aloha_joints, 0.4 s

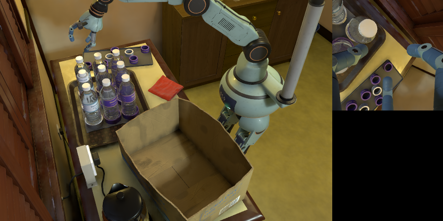R joints 20 41 44 4 60 58, 715 -249 264, 49 -14 -86, 14 -96 23, 67, tips 0 -42 147, 36 21 147, -36 21 146. Torso joints 316. Base. Camera 847 907 1021, -28 -62 -73, -91 41 0
[0.356, 0.719, 0.766, 0.072, 1.051, 1.008, 0.47, 0.000, -0.042, 0.147, 0.036, 0.021, 0.147, -0.036, 0.021, 0.146, 0.316, 0.000, 0.000, 0.000]

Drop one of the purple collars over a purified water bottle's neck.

[0.449, 0.840, 0.705, 0.070, 0.997, 1.006, 0.47, 0.000, -0.042, 0.147, 0.035, 0.021, 0.147, -0.036, 0.021, 0.146, 0.316, 0.000, 0.000, 0.000]
